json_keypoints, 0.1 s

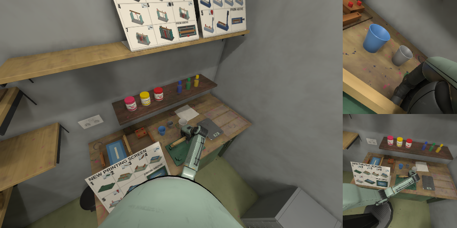R 625 -141 78, 4 -4 -100, 88 47 2, 15, tips 20 39 149, 31 72 150, 8 73 149, -14 52 68. Base. Head -2 47. Camera 110 -3 918, 68 -2 -73, -4 -100 0
{"arm": {"points": [619.9, -136.9, 198.0, 609.6, -149.6, 77.9, 640.1, -133.3, 78.5], "thumb": [19.5, 38.7, 148.5], "index": [30.9, 72.1, 150.4], "middle": [8.0, 72.7, 149.1], "ring": [-14.2, 51.9, 67.8]}, "base": [0.0, 0.0, 0.000], "head": [-0.036, 0.819]}

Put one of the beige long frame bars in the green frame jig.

{"arm": {"points": [620.0, -139.0, 198.2, 615.7, -145.9, 78.0, 633.5, -136.6, 78.5], "thumb": [22.2, 57.8, 142.5], "index": [29.4, 61.8, 147.2], "middle": [7.0, 63.8, 145.1], "ring": [-14.3, 52.0, 67.8]}, "base": [0.0, 0.0, 0.001]}
